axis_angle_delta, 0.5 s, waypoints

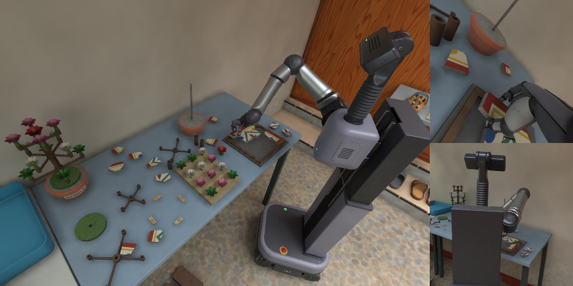R 500 -147 53, 0 0 -100, 72 -70 0, 23, tips 13 15 104, 12 62 105, 6 37 53, -8 36 47. Base. Camera 406 793 867, 16 -70 -69, -96 -26 5

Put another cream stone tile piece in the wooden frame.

position: 0.3 0.4 -1.0; gripper: 0.8; thumb: 0.1 1.3 -0.2; index: 0.2 -1.5 -0.3; middle: 0.0 0.0 0.1; ring: 0.0 0.0 0.0
base: 0.0 0.0 0.0
